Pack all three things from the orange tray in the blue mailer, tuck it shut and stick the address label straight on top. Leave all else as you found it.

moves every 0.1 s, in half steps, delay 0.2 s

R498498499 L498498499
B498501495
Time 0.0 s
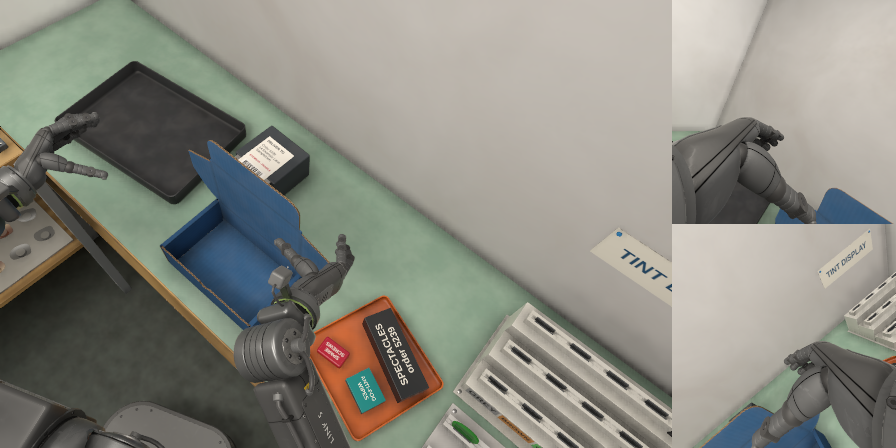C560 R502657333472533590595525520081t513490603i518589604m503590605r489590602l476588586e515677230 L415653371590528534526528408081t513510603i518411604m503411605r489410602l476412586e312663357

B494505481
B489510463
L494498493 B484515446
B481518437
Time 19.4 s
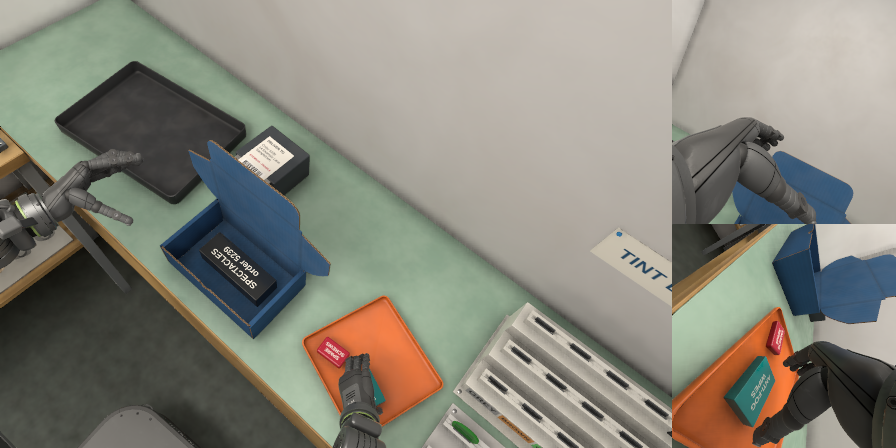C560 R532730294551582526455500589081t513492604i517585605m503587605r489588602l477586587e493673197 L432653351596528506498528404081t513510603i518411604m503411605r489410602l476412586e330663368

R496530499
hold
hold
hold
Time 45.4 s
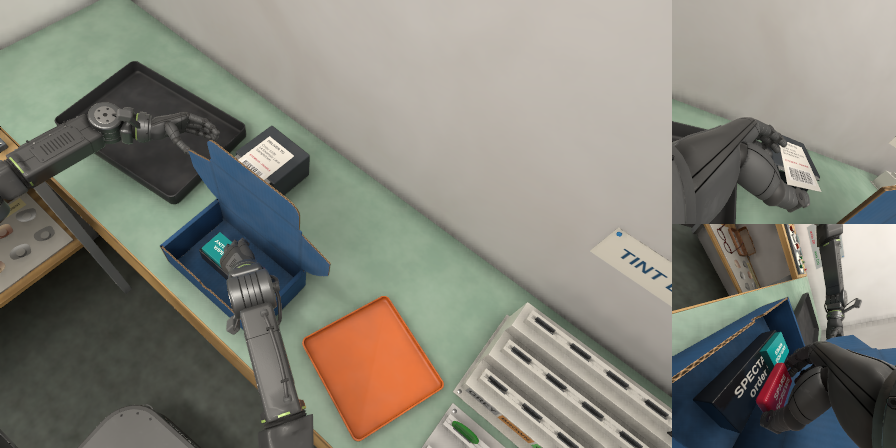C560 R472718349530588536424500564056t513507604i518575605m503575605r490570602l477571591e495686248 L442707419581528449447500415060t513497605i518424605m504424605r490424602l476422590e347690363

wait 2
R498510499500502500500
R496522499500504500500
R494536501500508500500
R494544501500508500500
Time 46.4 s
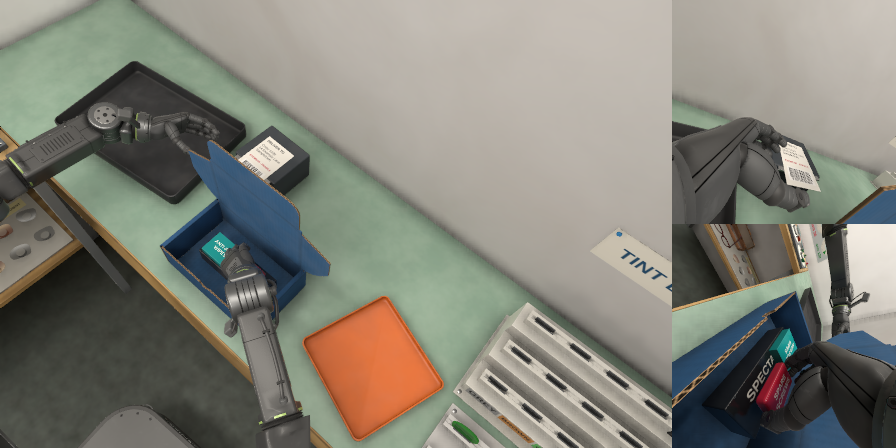C560 R472724349531588535426500567056t513507604i518575605m503575605r490570602l477571591e494690248 L442707419581528449447500415060t513497605i518424605m504424605r490424602l476422590e347690363

hold
hold
hold
hold
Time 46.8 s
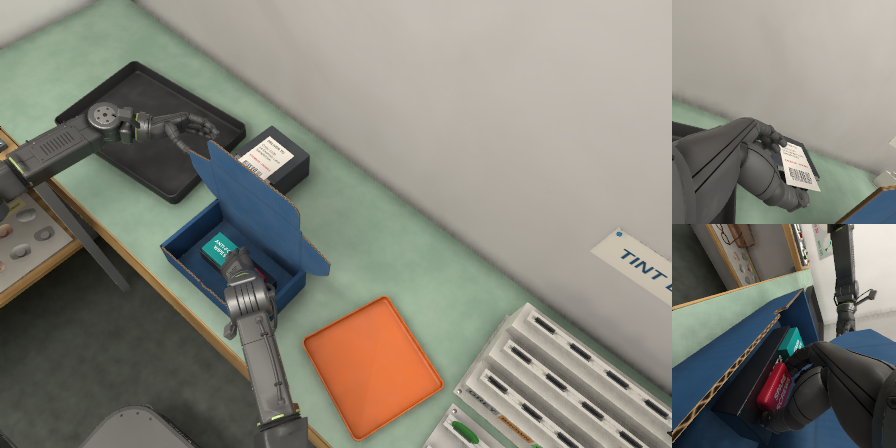C560 R471729349532588535427500568056t512507604i517575605m503575605r490570602l477571591e493691248 L442706419581528449447500415060t513497605i518424605m504424605r490424602l476422590e347690363

R501506498 L508500490e504494501
R501508498 L518502481
R501510498 L530504470
R500512498 L534508463
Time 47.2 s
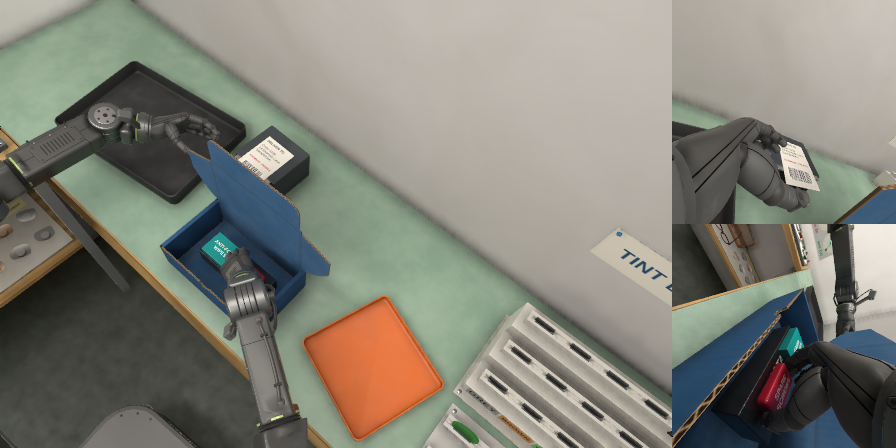C560 R471729349532588535427500568056t512506604i517575605m503575605r489569602l477571591e493691248 L442707418581528449447500415060t513497605i518424605m504424605r490424602l476422590e347690363

R501514498 L530508456
R502516500 L519508450500502500500
L497506447500506500500
L483504447500514500500
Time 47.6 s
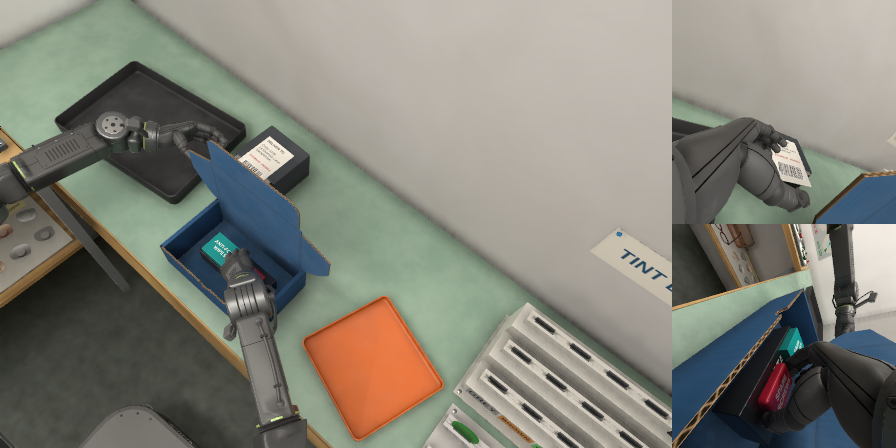C560 R471729349532588535427499568056t512507604i517575605m503575605r489570602l477571591e493692248 L447708413581528449447500415060t513497605i518424605m504424605r490424602l476422590e347691363

L474502445500520500500
L477502440500524500500
L484502436500524500500
R501514498 L492500434500524500500t501503499
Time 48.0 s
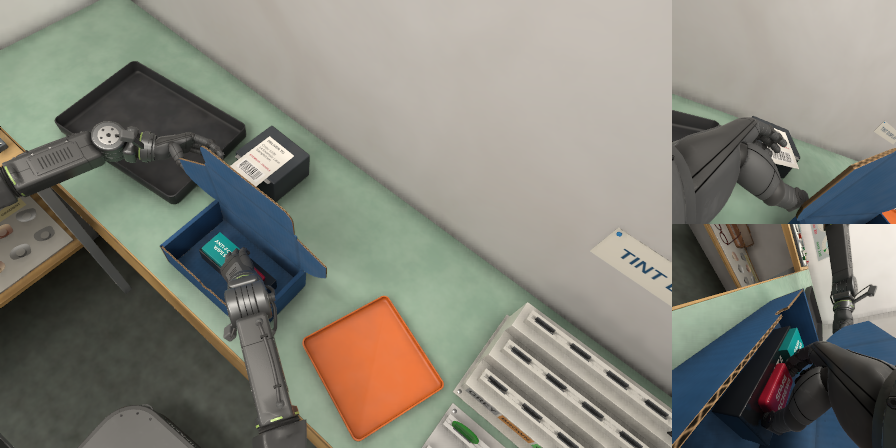C560 R471729349531588536427499568056t511506604i516575605m503575605r489569602l477571591e493692248 L445709404578528443441500419058t512495605i518424605m504424605r490424602l476422590e341693362

L505498435500524500500t501505499
L516494440500524500500t501507499e511498502
L529490450500524500500t501508500e532492505
L540486459500524500500t502507500
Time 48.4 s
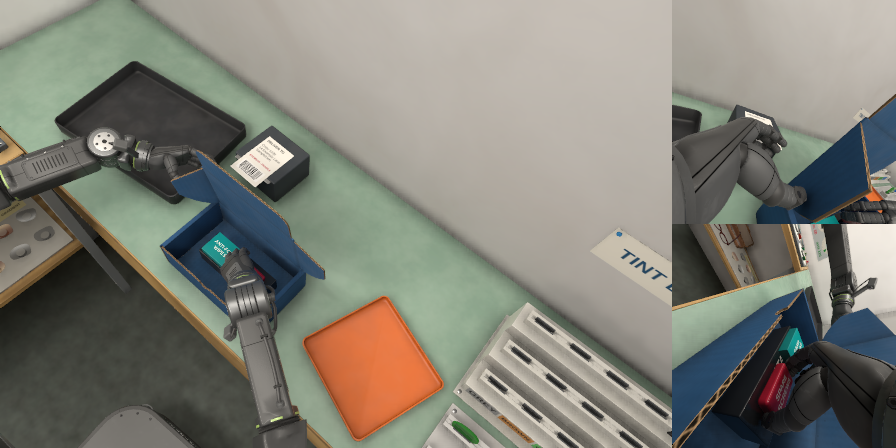C560 R471729349531588536427498568056t511506604i516575605m503575605r489569602l477571591e493692248 L443709395571528435433500426056t512493604i518424605m504424605r490424602l476422590e337694362

L546480470498522500500
L549476480500520500500
L546474485500514500500
L538476489500510500500t502500500
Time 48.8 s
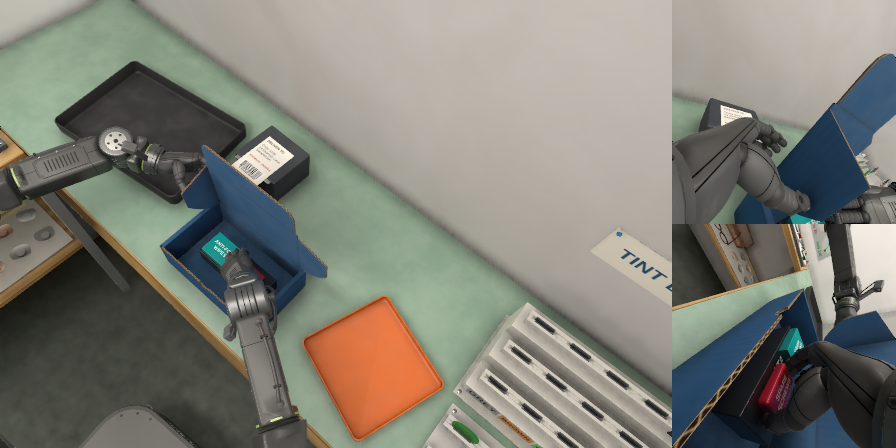C560 R471729349531588536427499568056t511506604i516575605m503575605r489569602l477571591e493692248 L449706388561528426423500437063t512500604i518424605m504424605r490424602l476422590e343693362

L525484492t503498500
Lt503497500
Lt503497501
Lt503497501
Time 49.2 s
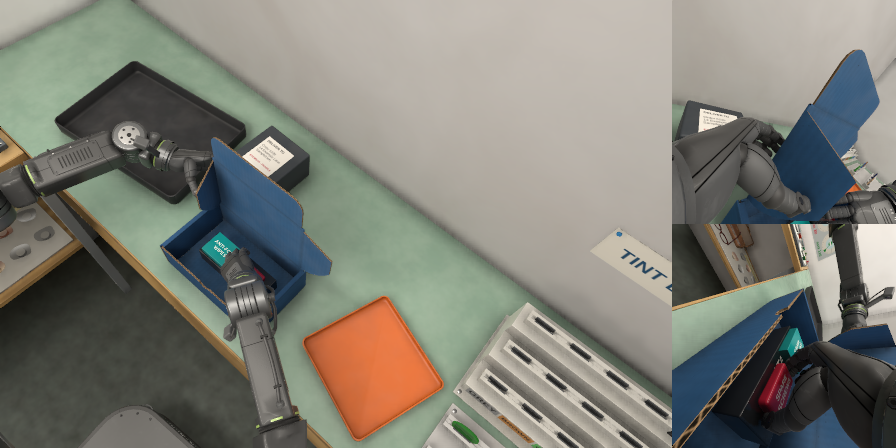C560 R471729349531588536427499568056t511506604i516575605m503575605r489569602l477571591e493692248 L454703386556528422419500441064t512501604i518424605m504424605r490424602l476422590e351691362

Lt503497501
L501500498t503496500
hold
Lt502496500
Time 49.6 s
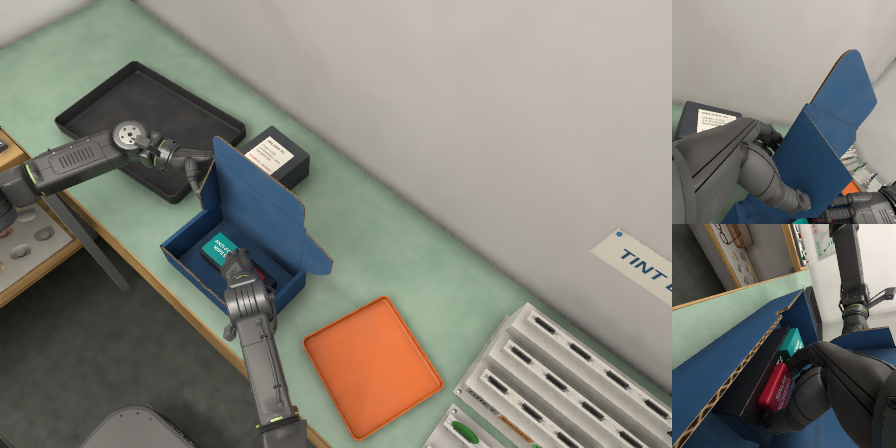C560 R471729349531588536427499568056t511506604i516575605m503575605r489569602l477571591e493692248 L455703386556528422419500441062t512499605i518424605m504424605r490424602l476422590e351691362

hold
Rt503516499i501492501 Lt501498500i500502500m500503500r500503500l501507501
Rt503526496i501486500m500492499 L501496496t500499500i500504500m500505500r500505500l501509501
Rt504531494i501483499m500491499 L502494491500498500500i500504500m500505500r500505500l500508501
Rt504532494i501482499m500489499r501499500 L503492489i500504500m500505500r500505500l500506500
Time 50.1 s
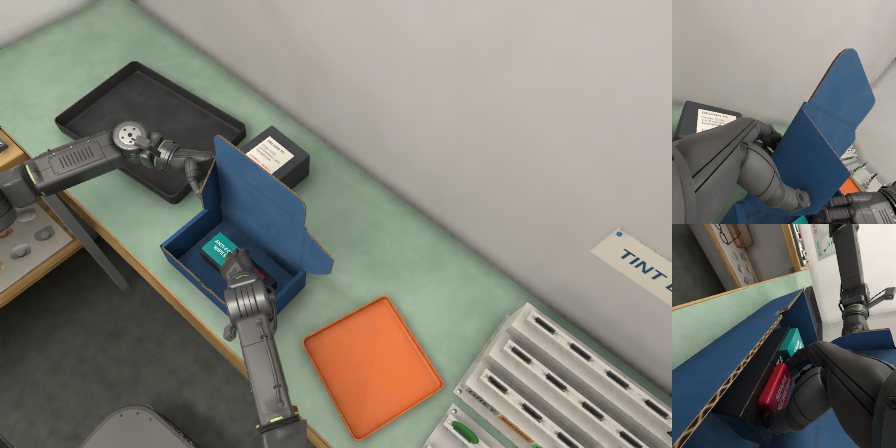C560 R471729349531588536427499568056t511506604i516575605m503575605r489570602l477571591e493692248 L455703386556527422419500441060t513497604i518424605m504425605r490424602l477424591e351691362

Rr501497500l500499500 L506492490i500504500m500505500r500505500l500506500
L508492490500498500500i500504500m500505500r500505500l500505500
L508492492i500505500m500505500r500505500l500506500
L508492492500498500500i500505500m500505500r500505500l500506500
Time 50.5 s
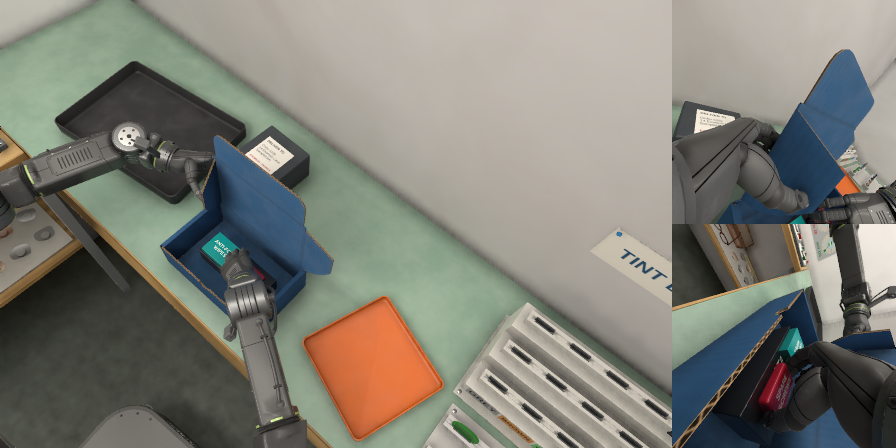C560 R471729349531588536427499568055t511508604i516575605m503575605r489570602l477571591e493692248 L455702385557528423419500441054t511497604i518430605m504431605r490431602l477434591e350691362

L506492492i500505500m500505500r500505500l500505500
L506492492500496500500i500505500m500505500r500505500l500505500
L509492494500494500500i500505500m500499500r500505500l500505500
L511494495500490500500t502491500i500502499m500501499r500504500l500499500
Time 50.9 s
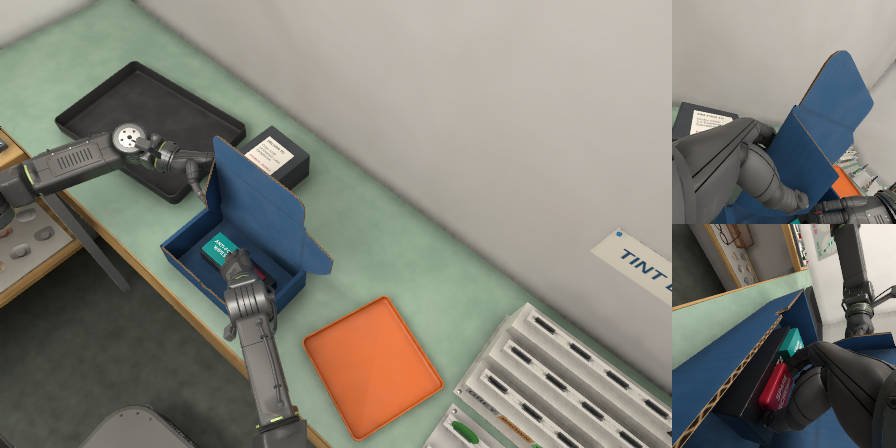C560 R471729349531588536427499568055t511508604i516575605m503575605r489569602l477570591e493692248 L456701384558528423420500440049t511498604i517435606m504437605r490437602l477441592e350690363

L513496495500486500500t502488500i500502499m500501499
L512498497500482500500t502488500i500502499m500503499r500502500l500498500
L510498500500480500500i500504500m500504500
R502508500 L508498500500482500500i500506500m500504500r500502499l500502500
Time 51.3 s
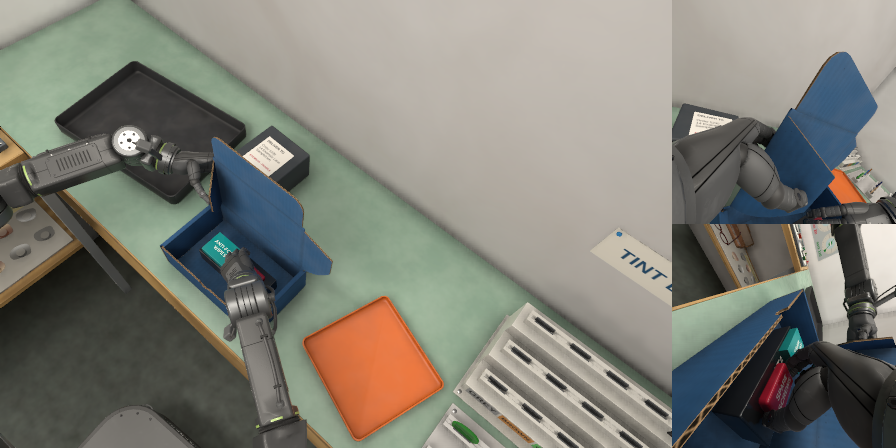C560 R471729349531588536427499568055t511508604i516575605m503575605r489569602l477570591e493692248 L458700383561528426423500437043t511494604i517438605m504438605r490442602l477442592e349690363

R502502500 L506498499500486500500t500494500i500506500m500504500r500501500l500503500
L504498499500490500500t500492500i500506500m500504500l500504500
Lt501490499i500506499m500504500l500504500
R501502498i501481499m501489499r500500499 Lt501489499i500507499m500505500r500501500l500504500
